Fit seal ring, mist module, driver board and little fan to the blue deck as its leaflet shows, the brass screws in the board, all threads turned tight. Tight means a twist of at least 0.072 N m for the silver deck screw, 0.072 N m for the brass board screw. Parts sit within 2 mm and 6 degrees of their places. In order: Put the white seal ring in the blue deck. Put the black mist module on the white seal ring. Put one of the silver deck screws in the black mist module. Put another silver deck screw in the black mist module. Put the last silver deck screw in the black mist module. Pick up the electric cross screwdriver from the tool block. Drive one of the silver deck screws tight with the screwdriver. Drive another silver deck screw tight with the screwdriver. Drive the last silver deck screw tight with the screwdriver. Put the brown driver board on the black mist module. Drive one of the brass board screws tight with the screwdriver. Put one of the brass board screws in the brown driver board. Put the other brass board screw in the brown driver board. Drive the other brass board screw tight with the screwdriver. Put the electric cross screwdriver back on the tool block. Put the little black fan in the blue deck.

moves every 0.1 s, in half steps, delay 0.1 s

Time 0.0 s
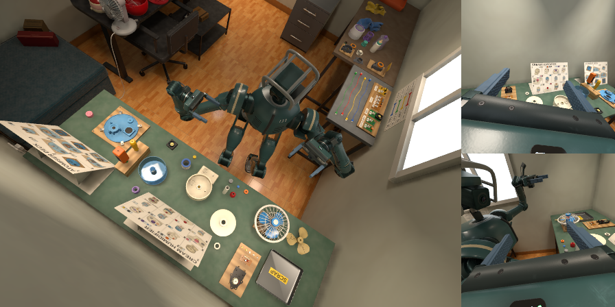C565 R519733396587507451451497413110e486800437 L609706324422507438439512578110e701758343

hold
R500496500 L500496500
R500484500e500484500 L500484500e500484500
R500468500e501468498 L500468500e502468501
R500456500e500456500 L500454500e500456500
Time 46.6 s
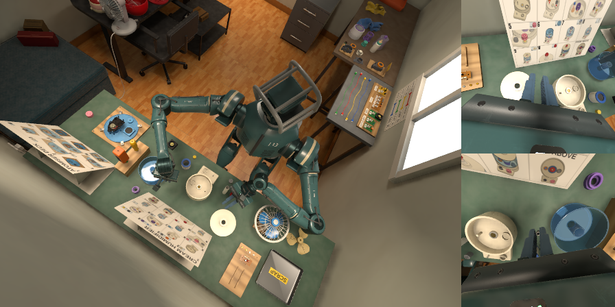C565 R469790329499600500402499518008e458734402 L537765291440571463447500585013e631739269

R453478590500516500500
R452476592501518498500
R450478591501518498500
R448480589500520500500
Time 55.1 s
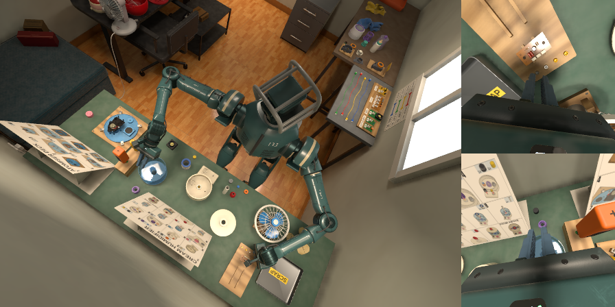C565 R438771334464573442415500553013e466732442 L585810237501600500487500599013e650744272

R497526487
hold
hold
hold
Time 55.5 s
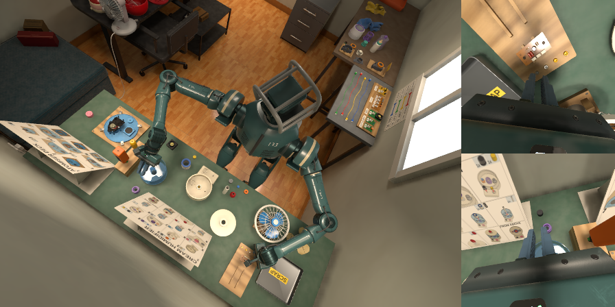C565 R438777330464571439414501552013e464733439 L585810237501600500487500599013e650744272

R498500499
hold
L500506500
L500518497499502502500
L500526497
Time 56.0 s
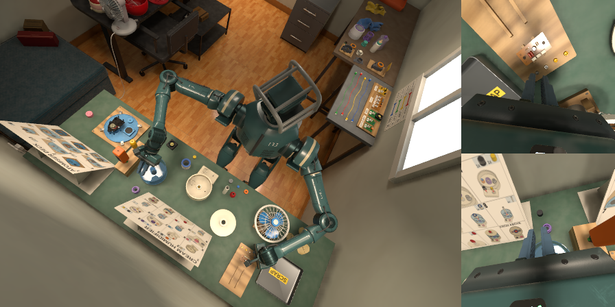C565 R438777329464571439415501552013e464733438 L585811237501600500487500599013e650744272

L500524497
L498520499498500499500
L500518500
L500512500
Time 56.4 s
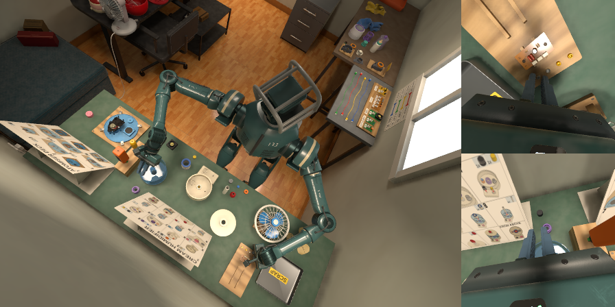C565 R438777329464571440415501552013e464733438 L585816236501600499488501599013e650746272

L500506500
hold
L500500500500500500497
L500500500500500500497
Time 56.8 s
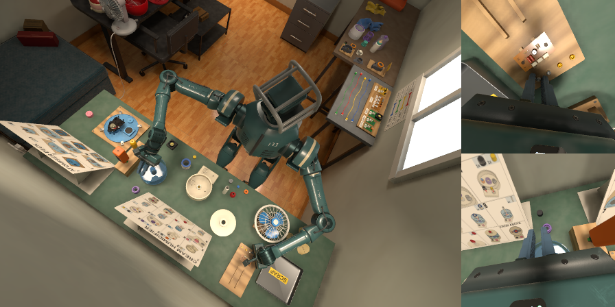C565 R438777329464571439415501552013e464733438 L585817236501600499488501599013e649747272

L500500500500500500497
hold
hold
hold
L500482500
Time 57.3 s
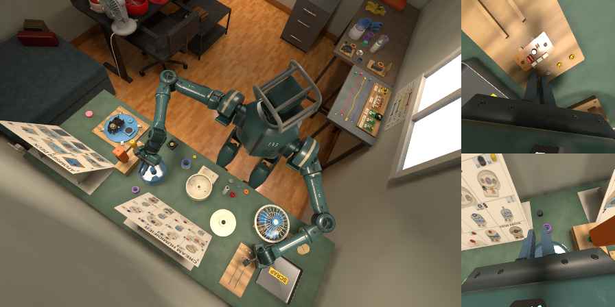C565 R438777329464571439415501552013e464733438 L585817236501600499488501599008e649747272

L497462503
L490446515500496500500
L483440530500492500500
L474436551500486500500
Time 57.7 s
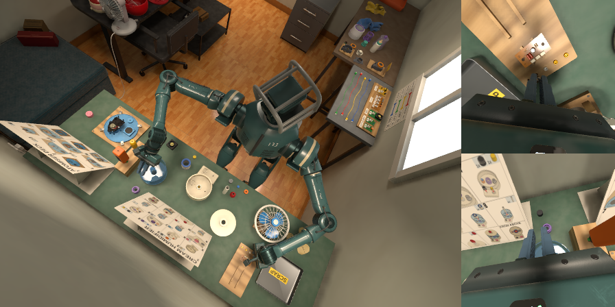C565 R438777329464571439415501552013e464733438 L584811237501600499487501599008e650744272

L465434569501480498500
L462436580501476498500
L462438582503474500500
L464440584503470500500
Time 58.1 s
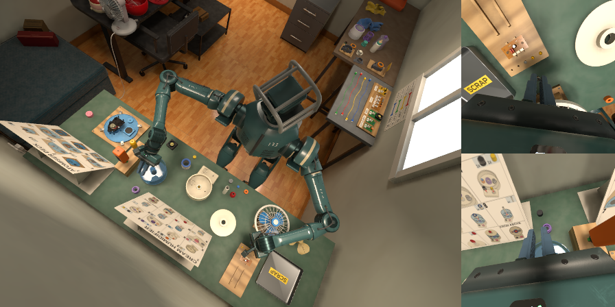C565 R438777329464571440415501552013e464733438 L577797251501600499474502597008e650740271

L465442585501470498500
L465442585501470498500e465474492
L467442586501470498500e465470492
L469444586501472498500
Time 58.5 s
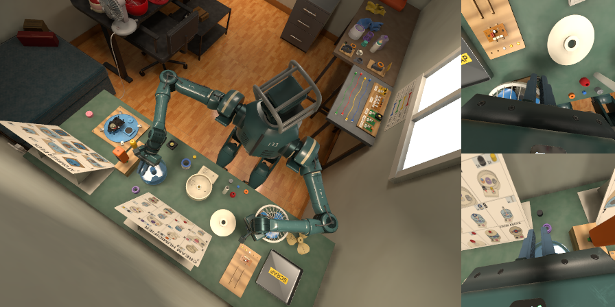C565 R438777329464571440415500552013e464733438 L569784269501600499454501589008e644736270

L468444587500474500500
L471446584500476500500
L476450581501480498500
L483462566503486500500
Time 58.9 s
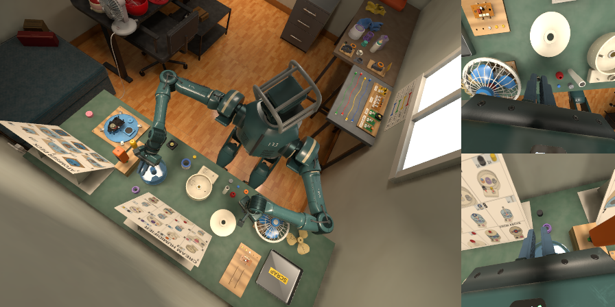C565 R438777329464571440415501552013e464733438 L563772287501600499437502578008e634730269

L488474547
L494486523500496500500
hold
L500500500
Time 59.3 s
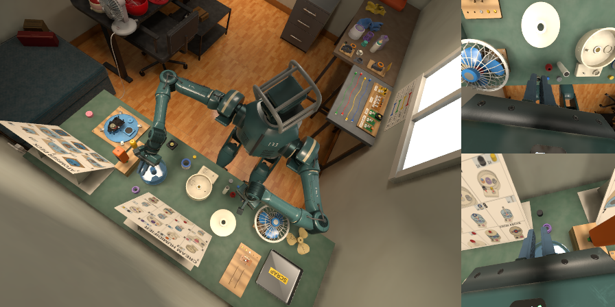C565 R438777329464571440415501552013e464733438 L560766298501600499432501573008e628726269

hold
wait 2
B499502503
B498507513
B496513526
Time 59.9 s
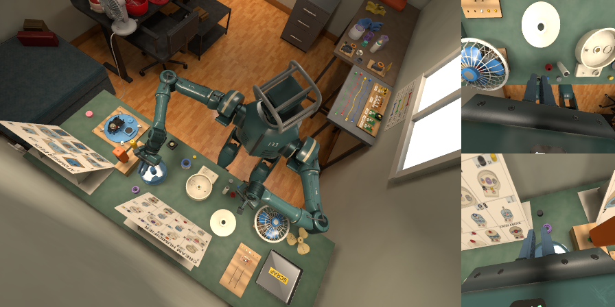C565 R438777329464571439414501552013e464733438 L560766298501600499432501573008e628726269

B493520539
B491525550
B489529559
B488532565
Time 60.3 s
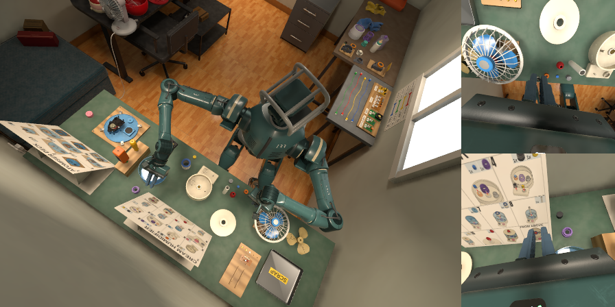C565 R453777311471571436409501542013e467733423 L578766293501600499424501565008e648726272

B487534568
B488534567
B488532564
B489529559
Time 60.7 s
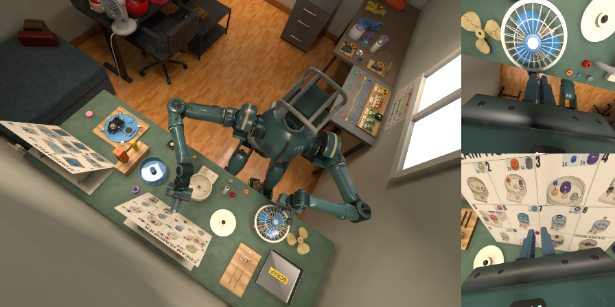C565 R486777283484571431403500524013e478733395 L612766290501600500413501549008e685726283

B491524550
B493519539
B496513526
B498506512
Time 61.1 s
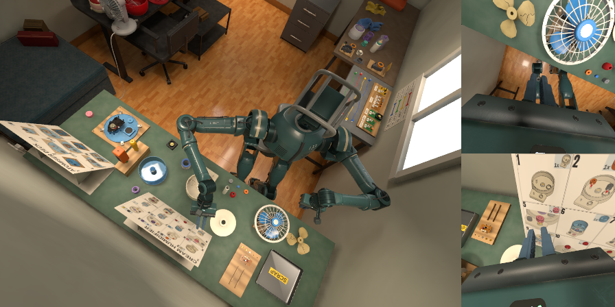C565 R515777266494571430400500509013e489733375 L638766292501600500406501535008e711726297

hold
hold
hold
hold
